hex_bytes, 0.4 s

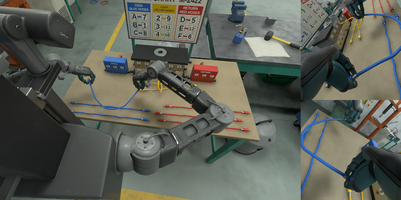R -68 692 592, 1 100 7, -86 -3 50, 11, tips 15 30 125, 24 55 125, 6 57 126, -10 43 56. L -393 692 634, -1 100 6, -92 2 -40, 11, tips 15 -31 124, 24 -56 125, 6 -59 125, -10 -43 55. Base. Camera 1652, 0 82 58, 100 0 0

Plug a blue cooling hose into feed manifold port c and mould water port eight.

8057FE7FA800800800FFF800800800800800800800800800800800800800800800800800800FFF800800800800800800800800800800800800C0678B6F0
